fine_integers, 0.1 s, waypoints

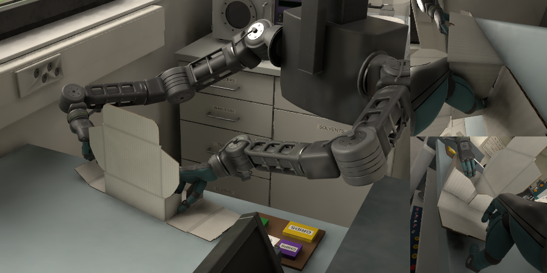R 595 -378 23, 14 30 -94, 10 94 32, 31, tips 18 15 107, 16 78 107, 6 44 74, -10 40 66. L 536 -44 17, 74 15 -66, -25 97 -6, 0, tips 16 -36 125, 20 -48 123, 4 -50 123, -13 -50 121. Base. Camera 1294 1047 859, -55 -71 -43, -79 62 -1
59519,-37761,2302,1879,29724,4767,3116,1753,1456,10730,1621,7784,10724,617,4360,7418,-976,4020,6619,53554,-4433,1722,-3200,22686,691,0,1591,-3569,12484,1958,-4844,12337,413,-5048,12343,-1250,-5036,12083,0,0,0

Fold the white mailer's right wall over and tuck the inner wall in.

59260,-37691,604,1956,29878,3802,2998,1626,1580,10652,1618,7788,10718,616,4378,7400,-1013,3999,6648,53326,-3488,-692,-3204,22727,977,0,1621,-5195,11914,2012,-4481,12222,418,-4978,12308,-1236,-4948,12043,-3,-16,-1
